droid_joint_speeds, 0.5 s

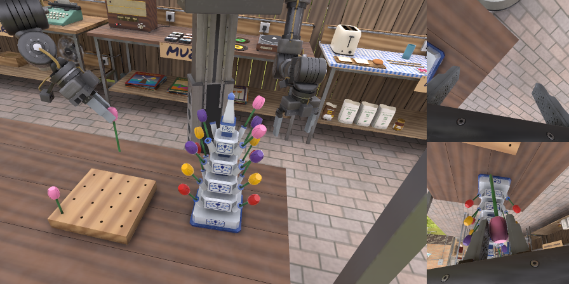R joints 84 80 -116 101 -33 25 24, 419 -432 324, 19 62 -76, -98 8 -19, 26. L joints 10 -3 -20 104 0 -114 20, 440 125 223, 0 0 -100, 0 100 0, 110. Torso joints 934. Camera 1062 -361 691, -76 26 -59, 27 96 7

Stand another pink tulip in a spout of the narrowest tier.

[0.30, -0.30, -0.05, 0.42, -0.15, -0.13, -0.05, 0.82, 0.00, 0.00, 0.00, 0.00, 0.00, 0.00, 0.00, 0.00, 0.000]
